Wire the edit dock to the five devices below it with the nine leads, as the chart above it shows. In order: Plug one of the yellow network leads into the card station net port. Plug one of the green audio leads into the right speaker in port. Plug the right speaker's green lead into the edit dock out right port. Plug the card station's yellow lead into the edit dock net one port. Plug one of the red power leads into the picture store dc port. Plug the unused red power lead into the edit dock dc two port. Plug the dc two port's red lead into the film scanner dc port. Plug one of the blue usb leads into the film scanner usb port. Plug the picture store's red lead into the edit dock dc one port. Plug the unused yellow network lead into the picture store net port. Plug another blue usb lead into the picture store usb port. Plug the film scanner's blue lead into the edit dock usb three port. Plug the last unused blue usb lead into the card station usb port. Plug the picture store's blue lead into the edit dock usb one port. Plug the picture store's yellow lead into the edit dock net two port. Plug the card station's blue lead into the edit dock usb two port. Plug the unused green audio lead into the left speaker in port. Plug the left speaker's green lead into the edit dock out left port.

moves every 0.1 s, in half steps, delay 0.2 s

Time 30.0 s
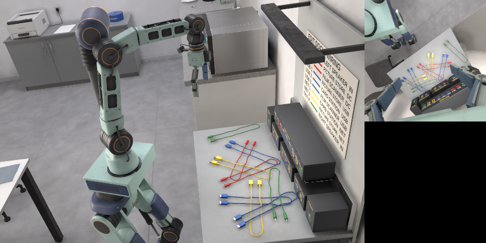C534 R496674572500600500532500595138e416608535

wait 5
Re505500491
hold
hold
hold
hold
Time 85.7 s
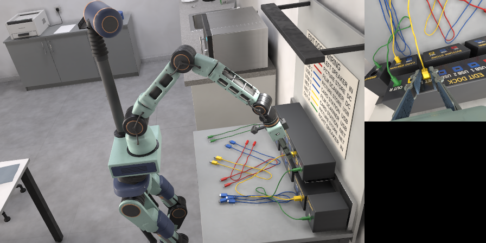C534 R580743532539592501497501600027e482630553

R428460499500514500500
R432488501500534500500
R443514502500556503500
R454528506500566503500
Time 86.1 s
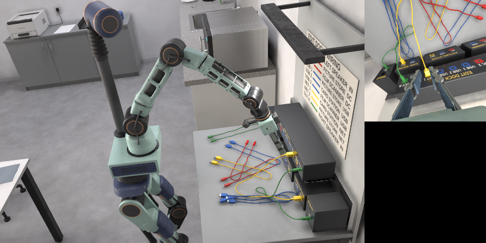C534 R569734532539592499502501600027e472622556

R456530505500570503500
R458530504499568502500
R458530504499570502500e512532601
R459528505499568502500
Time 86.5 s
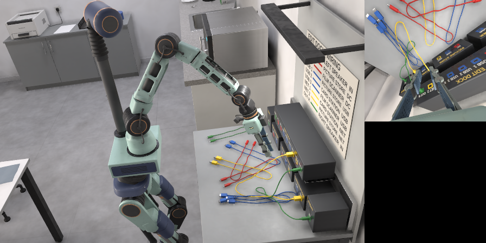C534 R558738533534592483546500589027e468621570

R459528505499568502500
R458528504499568502500
R456528505499568502500
R456530505499568502500
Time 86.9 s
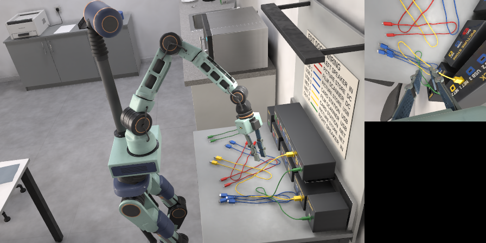C534 R549744534521592468584500555027e471628589

R456530505500568500500
R456530505500570500500
R456528505500568500500
R458532504500566500500
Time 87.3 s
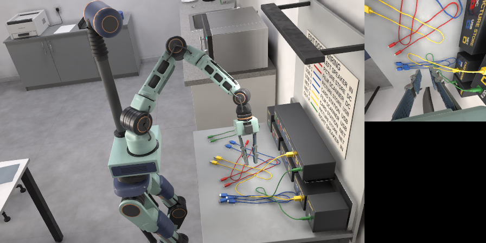C534 R541749535505592462599500513027e475639602

R458534504502566501500
R458536507502566501500
R458536507500568500500
R458536507500568500500e528540497
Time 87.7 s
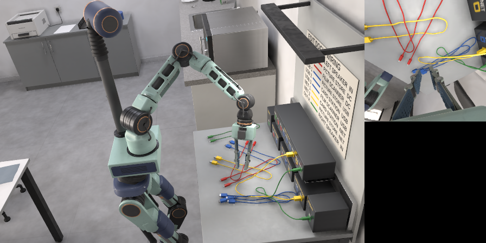C534 R530757536483592466590500456027e481649607

R461534506500564500500e526536493
R465536505500552500500e525528489
R473536504500540500500e522524489
R487522503500522500500e514516493
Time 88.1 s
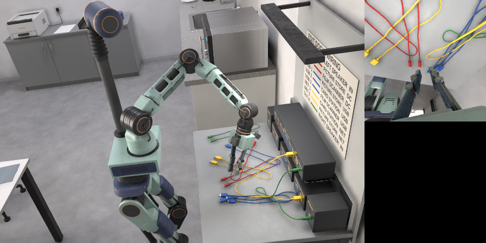C534 R521765538469592478557500418027e487658606

R497506500e504504498
hold
hold
R493520502501500498500
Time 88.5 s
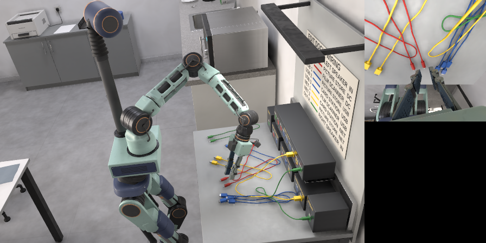C534 R517770538465592484540499409027e490661605

R487540503501502498500
R489546501
R493544499500502500500
R496540499
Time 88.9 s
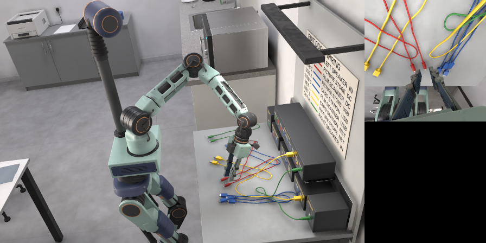C534 R516774539466593485540500408027e490663605

R499534502
R499520502
R500506500
R500504500500500500497
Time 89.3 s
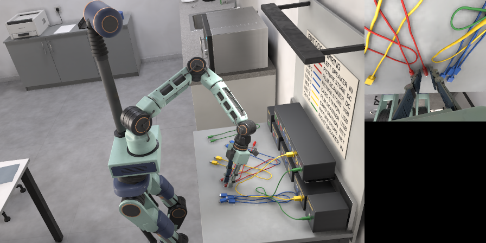C534 R515783539465593485539500408027e493668604

R500504500500500500490
R500504500500500500490
R500504500500500500478
hold
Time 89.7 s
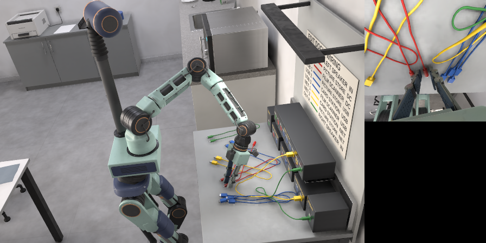C534 R515783539466593485539500408022e493668604

hold
hold
hold
hold
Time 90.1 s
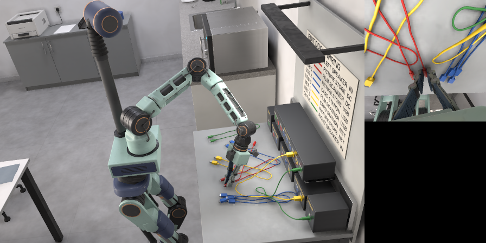C534 R515783539466593485539500408012e493668604

hold
hold
R498476499e492488504
R501448498500498500500e484474507
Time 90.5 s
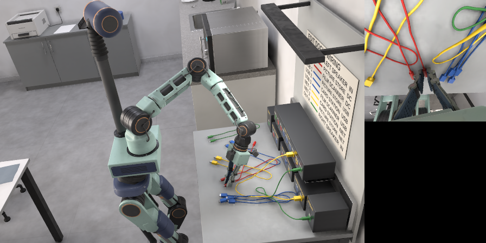C534 R515783539466593485539500408012e493668604

R509438505500486500500
R517446511502472501500
R527468517499456502500
R537488521499442502500
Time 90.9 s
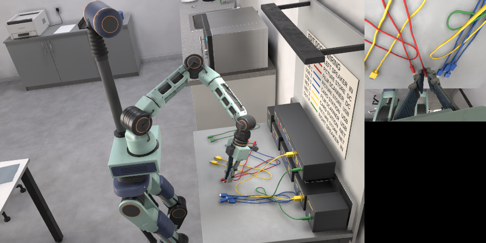C534 R516775539467593484543500410012e490663606

R539498525499436502500
R539498525500436500500
R539496525501438498500
R542496525500436497500
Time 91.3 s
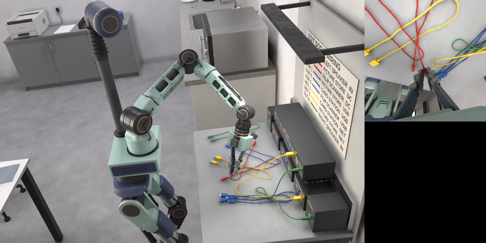C534 R523770543475592471575500434012e484659611

R541498526498436499500
R541498526500436500500
R539496525500438500500e480476499
R541496526500436500500
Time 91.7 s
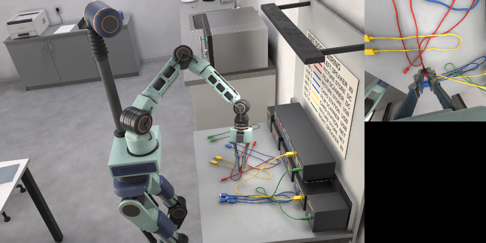C534 R531770548489593464596500471012e478654613

R539498528500434500500
R542496527501434498500
R541496526501436498500
R541496526501438498500
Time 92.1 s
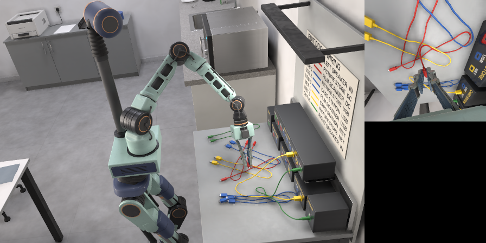C534 R541769555509592463597501526012e475648612

R541496526500438500500
R541496526500436500500
R539498528501434498500
R538500526501436498500
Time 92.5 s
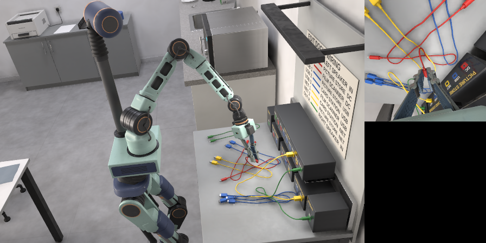C534 R550768561526592471573501568012e476640602

R539498528503436500500
R541500529503436500500
R538508524501442498500
R535520521501452498500
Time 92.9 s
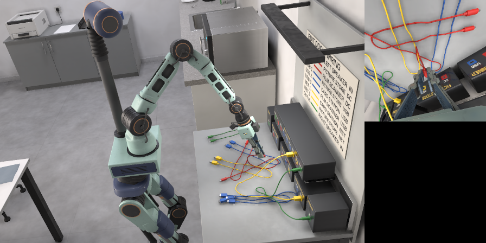C534 R559768567537592487532501595012e480634585

R538528514503472500500
R540530505
R526520501
hold
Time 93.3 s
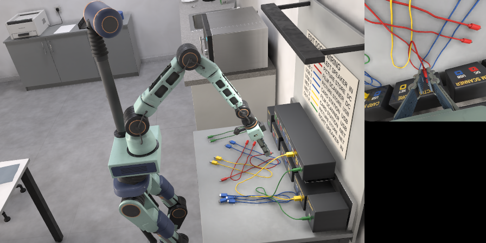C534 R567772571539592500498500600012e488637569

R500500500
hold
hold
R508502499
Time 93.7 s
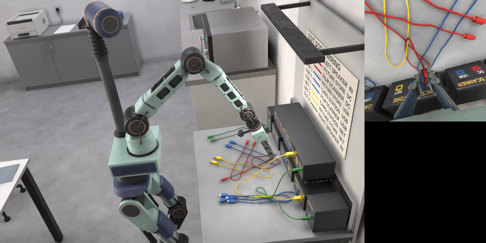C534 R570774571539592501497500600012e490640568

R518504500
R524506499
R524504499500498500500
R520504498
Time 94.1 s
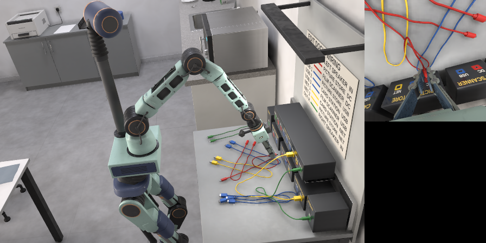C534 R572775571539592501498500600012e491641568

R514508499
R514506502
R517500501
R516500500
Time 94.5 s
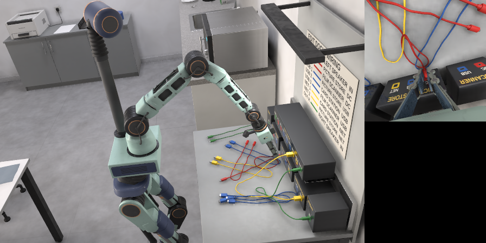C534 R577776571539592501497500600012e494644568

hold
R511500499
hold
hold
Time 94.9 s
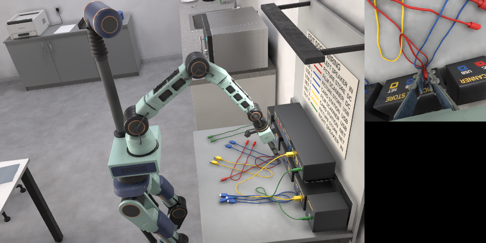C534 R578776571538592502497500600012e495645568

R514500499
R518500500
R523500501
R527500502
R527500502
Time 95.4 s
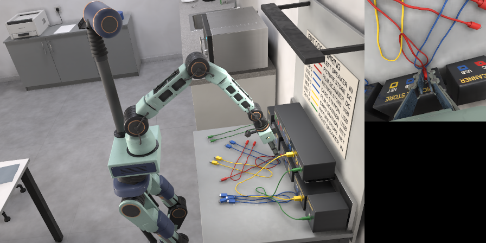C534 R578776571538593502497500600012e495646568

R518500500
R513500500
R504500501
R500500500
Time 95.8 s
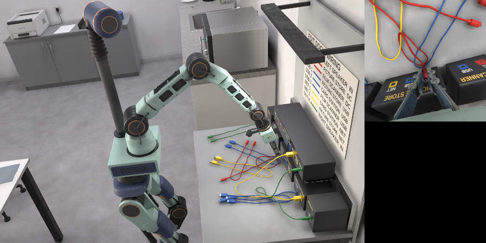C534 R580776571537593501497500600012e495646568

R497498500
R497498500
hold
hold
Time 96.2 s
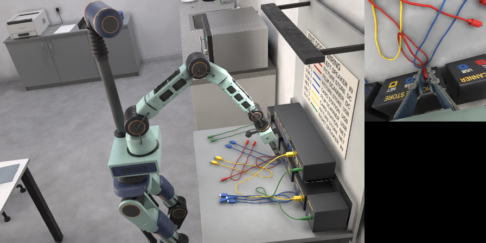C534 R579777571539592501497500600012e495646568

R498500499500500500510
R500500500
hold
hold
hold
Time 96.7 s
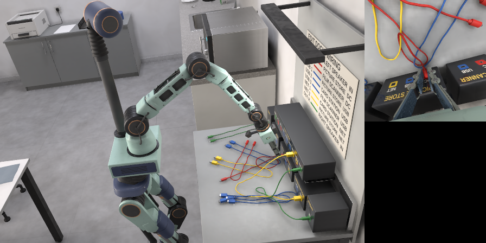C534 R579777571539592501497500600019e495646568

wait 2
R492478501
R482458503500498500504
R475458521500480500500
R471472541499462502500
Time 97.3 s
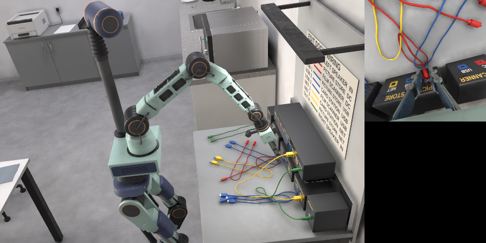C534 R579776571539592501497500600022e494644568

R465486557499448502500
R461494569502440501500
R460498570502436501500
R461500569502436501500
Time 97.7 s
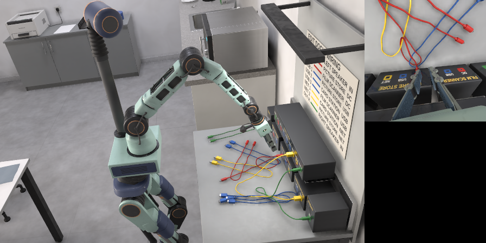C534 R572768579537592510472501596026e489638562

R457500571502436501500
R458500566502438501500
R464500559502446501500
R473500545500458500500
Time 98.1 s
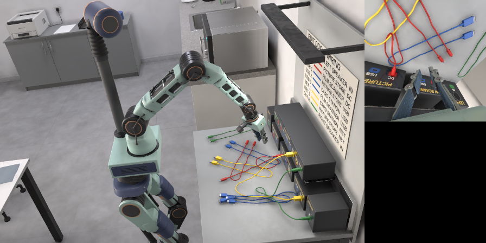C534 R563768594528593526431501572026e490639551

R484500526500476500500
R495500509
hold
R500502500502500501500
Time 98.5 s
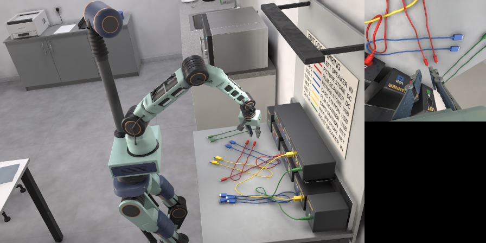C534 R557768604518593533412501547026e492641547

hold
R500500500
hold
hold
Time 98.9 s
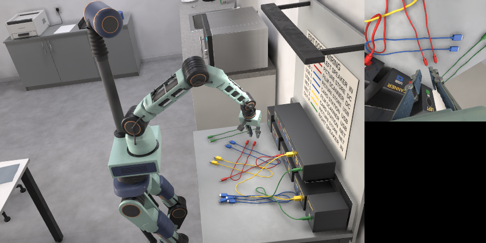C534 R557768604518593533412500547026e492642547

R499524504500496500500
R499548510500494500500
R499556510500494500500
R501550506
R500544500
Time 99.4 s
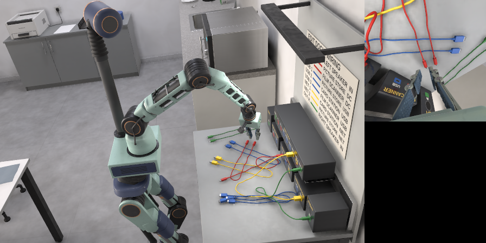C534 R557773605516593534411500545026e495646547

R500538500
R500522500
hold
hold
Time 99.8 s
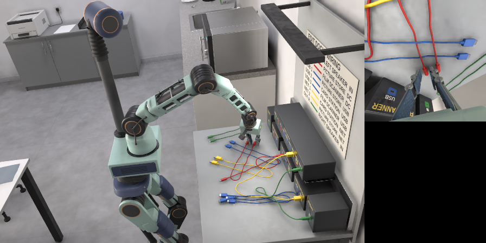C534 R557783606516593534410500543026e499652548

R500504500499500502490
R500504500499500502490
R500504500500500500490
R496504502500500500483
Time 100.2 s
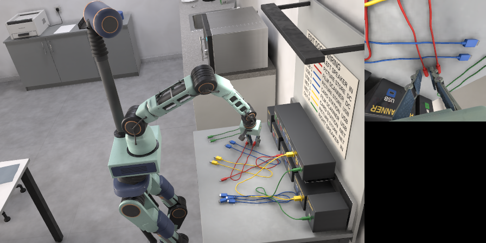C534 R557784606516593534410500543025e499653548

hold
hold
hold
hold
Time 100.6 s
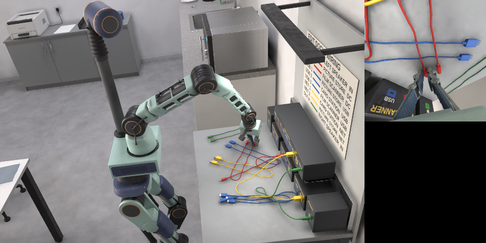C534 R557784606517593533410501543012e499652549

hold
hold
R498474499
R498444499
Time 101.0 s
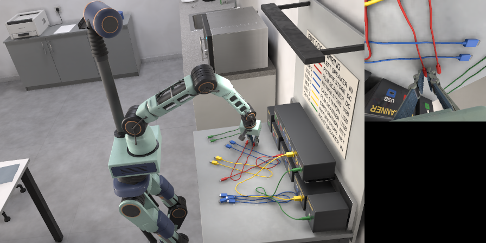C534 R557784606517593533410501543011e499652549

R501420496500504500500
R503414490502514501500
R512418473502536501500
R513432459502554501500
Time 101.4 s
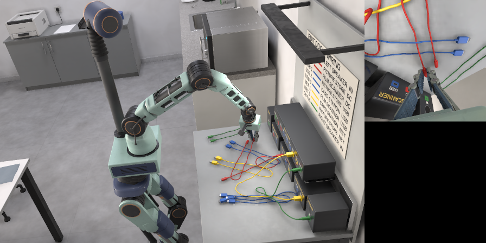C534 R557774606517593533410501544011e495646548

R516436453500564500500
R515438450498566499500
R517438452498564499500
R517438452500564500500
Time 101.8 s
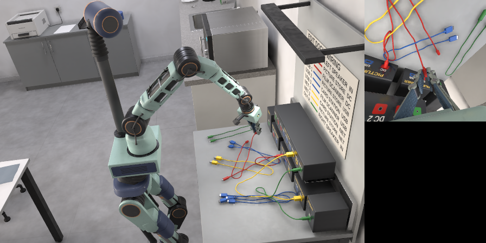C534 R560757598528592526433500574011e483631553

R518438450499566502500
R520446454497560500500
R534472469498542499500
R541500482498524499500
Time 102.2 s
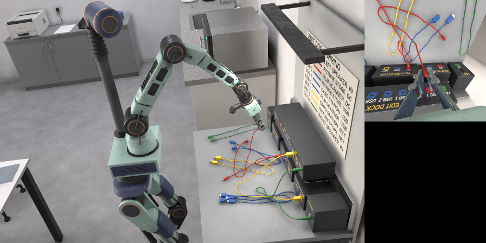C534 R563743587537592510476499597011e472622565

R530510492497512500500
hold
hold
hold
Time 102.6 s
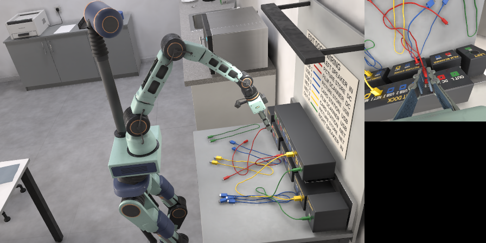C534 R570741582538592500498500600011e473624571

R513504497
R524506496
R527506496502500501500
R525504498
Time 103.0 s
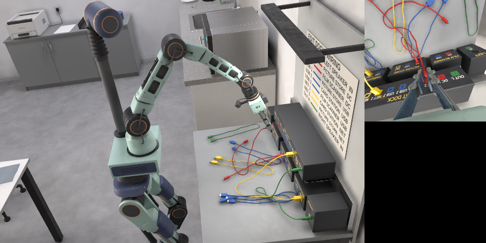C534 R571741582539592500499501600011e474625571

R518506500
R514508502
R516504500
R518502500
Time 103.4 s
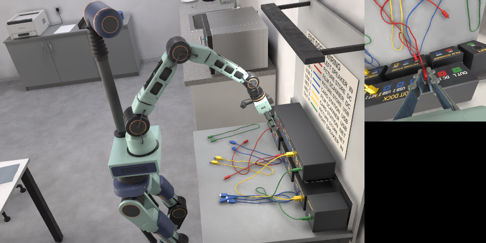C534 R576742581538592500499500600011e478628571

R517500498501500498500
hold
hold
R514500499
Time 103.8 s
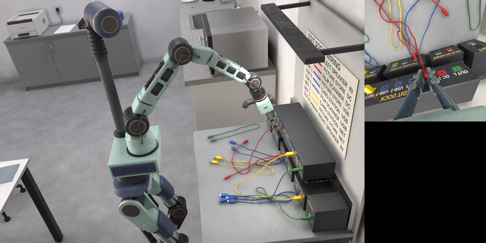C534 R578743582538593501498500600011e480629571

R520500498
R524500499
R528500500
R527500499
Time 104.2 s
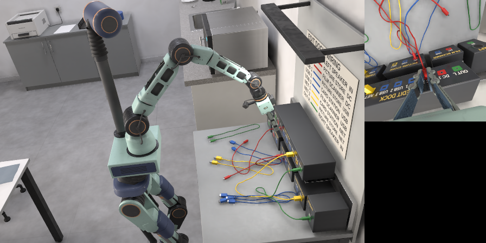C534 R579743582537593501498500600011e480630570

R518500500
R511500499
R504500498
R501498498
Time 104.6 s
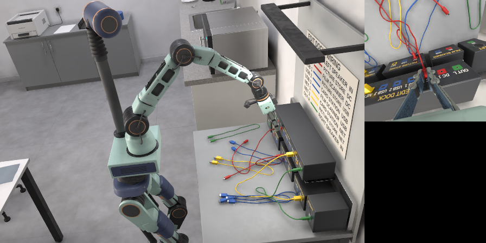C534 R580743582537593501498500600011e481631571

R498498499
hold
R498498499
hold
